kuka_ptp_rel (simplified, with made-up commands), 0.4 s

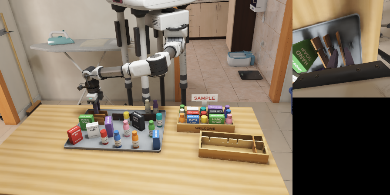R joints 46 93 99 97 89 80 -12, 204 -530 52, 0 -1 -100, -76 65 -1, 21. Torso joints 680. Base. Camera 1364 -864 759, -76 43 -49, 53 85 -7

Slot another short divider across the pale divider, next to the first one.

PTP_REL {A1 0.24, A2 -0.42, A3 1.04, A4 -0.31, A5 0.41, A6 -0.92, A7 0.56}
SET_torso({t1 -1.0})
